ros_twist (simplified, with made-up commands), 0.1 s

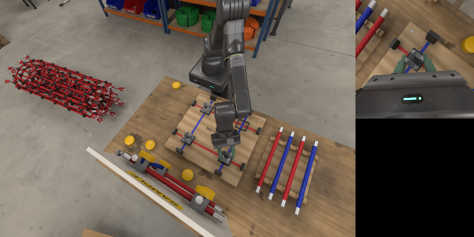R 615 353 55, 37 34 -86, 68 -74 0, 43. Base. Camera 887 381 817, -37 -37 -85, -54 83 -12

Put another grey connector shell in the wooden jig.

twist: {linear: {x: 0.004, y: 0.007, z: -0.019}, angular: {x: 0.00, y: 0.00, z: 0.00}}
gripper: {position: 0.026}
cmd_vel: {linear: {x: 0.000, y: 0.000}, angular: {z: 0.00}}
